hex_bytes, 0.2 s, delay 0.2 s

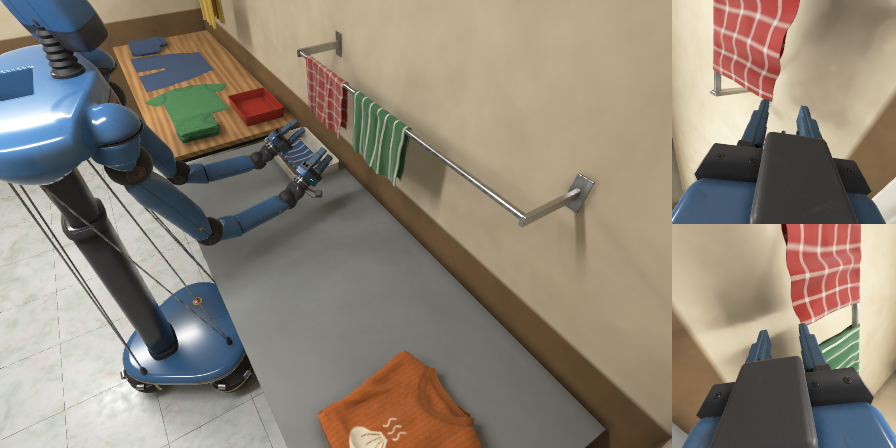R -48 844 1245, 65 -54 53, -42 -84 -34, 42. L -163 832 1433, 79 -54 30, 51 84 19, 42. Base. Camera 1133, -1 70 72, 100 1 0

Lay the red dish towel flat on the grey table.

7F18088267B67F97F08E18017EC82386C8048048E6800800800
